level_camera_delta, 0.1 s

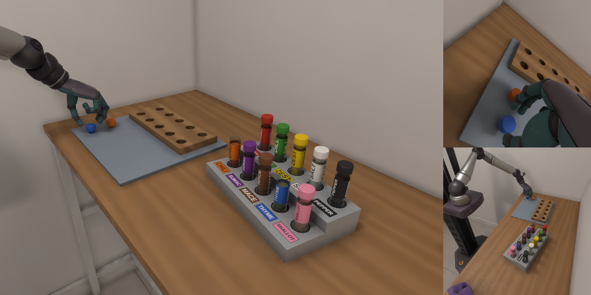R -379 383 853, 0 100 0, 83 0 55, 37, tips 15 21 125, 24 73 125, 7 74 126, -10 40 66, -21 39 59. Base. Camera 435, 1 48 88, 100 -2 0

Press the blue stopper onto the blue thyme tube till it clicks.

R501516501500500500492t500505500i500495500m500494500r500500500l500500500
